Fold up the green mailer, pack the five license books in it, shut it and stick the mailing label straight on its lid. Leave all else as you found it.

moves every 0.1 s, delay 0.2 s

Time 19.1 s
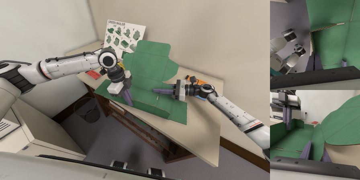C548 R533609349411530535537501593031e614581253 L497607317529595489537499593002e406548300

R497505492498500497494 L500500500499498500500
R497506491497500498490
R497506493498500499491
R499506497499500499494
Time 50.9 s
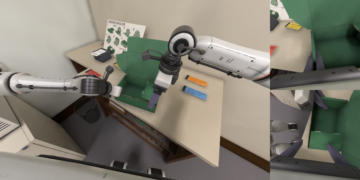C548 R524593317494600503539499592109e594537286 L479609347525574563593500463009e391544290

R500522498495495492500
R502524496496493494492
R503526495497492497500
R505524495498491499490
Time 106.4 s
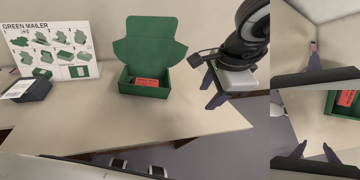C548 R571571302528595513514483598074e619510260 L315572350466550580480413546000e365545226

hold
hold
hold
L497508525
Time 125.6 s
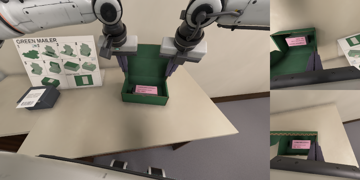C548 R541571334508590543597504475002e603505272 L489571342505590543400503506002e411515300

R501513490514497495500 L496514490515503499500
R501514490514497494500 L496515490515504500500
R501513491513497495500 L496514491514504500500
R500508495507498497500 L498509494508502499500
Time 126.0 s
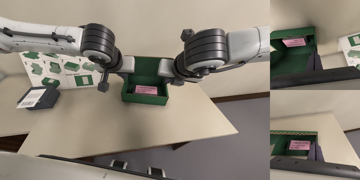C548 R541577330511576564598503480002e604505271 L488577338509576565401503511002e407519299

R500502499501500499514
hold
hold
hold
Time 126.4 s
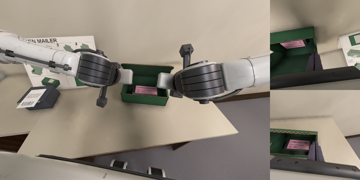C548 R541579328511571570598502482005e603506272 L487579337510571570401502513002e406521299

R499502498499500500500
R499512485495498499500
R499521474491494496514e501501500
R503514481492484487500e502494495 Le499497498
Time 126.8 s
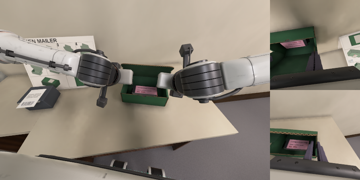C548 R541581325511573567599501483016e603506272 L487579336511571570401502513002e407521299

R507501494494474479513e504488490
R509495500495470476500e506487487
R510493502495470475515e505487487
R509493505495470475500e503488488
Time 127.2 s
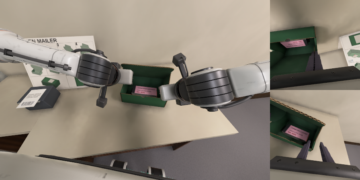C548 R543584321510577563595474517043e605502269 L487579336511571570401502513002e407519299

R507492508496469475518e501488489
R505492512496469475500e499488491 L499501500499500500500
R503491516496470475510
R501494518496469475500
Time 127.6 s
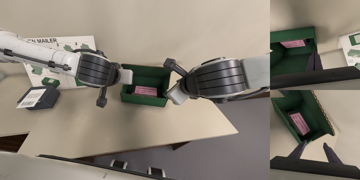C548 R547580324510577563561445557076e606497264 L487579336510571570401502513002e406519299

R499498518496471476500
R492499514497481484500
R487500507499491492500
R491501502
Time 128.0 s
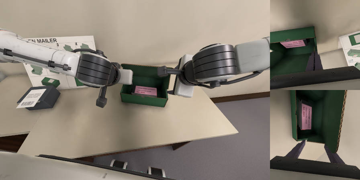C548 R545579331510577563514437576086e602494265 L487579336510571570401501513002e406519299

R497500501500499500479
hold
hold
hold
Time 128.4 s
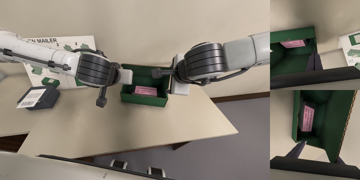C548 R543579332510577563510437577080e600494266 L487579336510571570401501513002e406519299

hold
hold
R500500500
hold
hold
L500501500499500499520
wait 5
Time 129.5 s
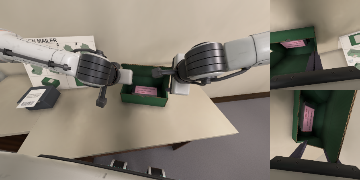C548 R543579332509577563511437577071e600494266 L487579336510571570401502513016e406520299

L497490493500501500500
L490473481500503500500
L478466483500508501500
L465472501499515502500
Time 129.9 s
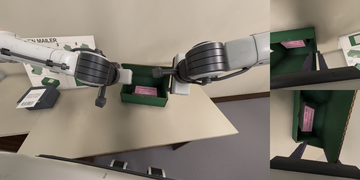C548 R543579332509578562511437577071e600494266 L486576334512571569401502514022e403517296

L465477515498522503511
L480476518498528504500
L496474517499532504523
L505474515500533504500
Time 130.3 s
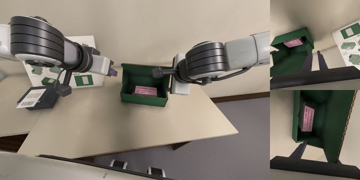C548 R543579332509578562511437577071e601494266 L473564335527573563408500540022e381522277

L508475513499533504535e503496503
L510476512499533504500e511491512
L515476511500534504540e519492522
L522479508499534504540e529492531
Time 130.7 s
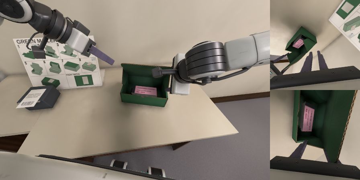C548 R543579332509578562511437577071e600494266 L475552341549576542439497579022e381521277

L534485504499530503522e537490534
L548494498500523502500e540489531
L557500493500517502500
L559502492500515502500
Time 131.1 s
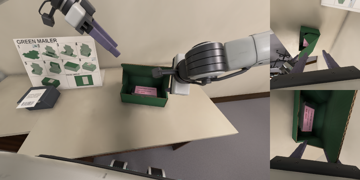C548 R543579332509578562511437577071e600494266 L487544344559580514482497598067e396517291

L559503493500514501500
L559503493500514501500e553496520
L547505490501512501500e541496512
L522510485
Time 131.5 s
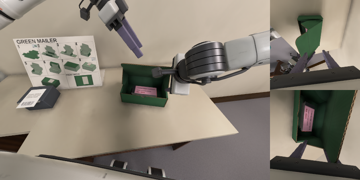C548 R543579332509578562511437577071e600494266 L514545341558581498506498600067e419515303

L502514484
L495516484
L497518486
L497521488
